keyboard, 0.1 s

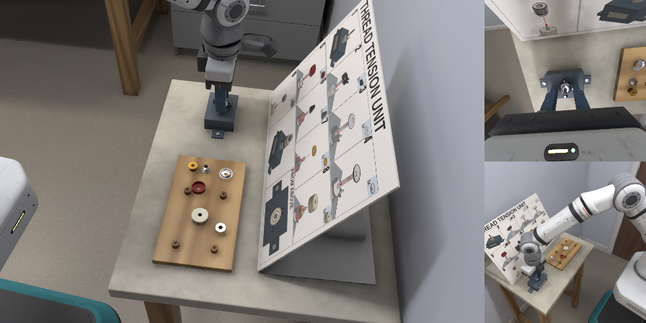R -9 667 700, 0 100 0, -11 1 -99, 30. Camera 718, 4 78 63, 100 -5 0

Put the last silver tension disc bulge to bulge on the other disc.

> r1 z8
